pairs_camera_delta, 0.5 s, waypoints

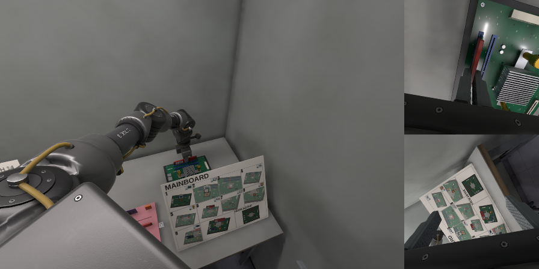R 262 417 497, -6 -22 97, -16 97 21, 110. L -89 136 979, 2 72 69, 33 65 -69, 5. Base. Head 34 43. Camera 1624, 0 -73 -69

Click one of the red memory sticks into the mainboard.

R: position x=+0 y=+0 z=+0 | L: position x=-1 y=+3 z=+3 rotation rx=-0.2 ry=-0.7 rz=+0.7 grip=-4 | base forward=+0 left=+0 turn_left=+0.0
